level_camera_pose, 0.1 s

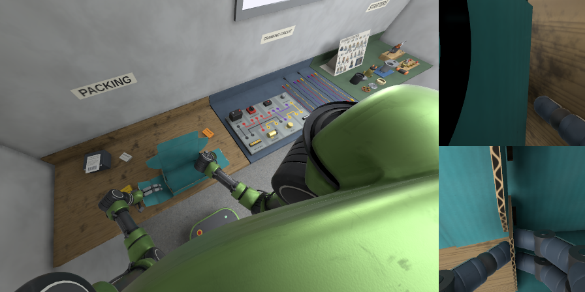R -106 862 392, -39 86 32, -82 -17 -54, 0, tips 0 -6 142, 12 8 143, -12 7 144. L -355 864 199, 70 55 46, -50 83 -22, 41, tips 0 29 145, 12 -29 146, -12 -29 146. Base. Camera 919, 0 87 50, 100 0 0
R473715348461586532418483446000t500500500i500500500m500500500 L411716300570555546450583478041t500500500i500500500m500500500 B500500500

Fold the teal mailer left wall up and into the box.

R473716348462587531418483446000t500521488i500477485m500488495 L411720300561568541439573470036t500494499i500504500m500503500
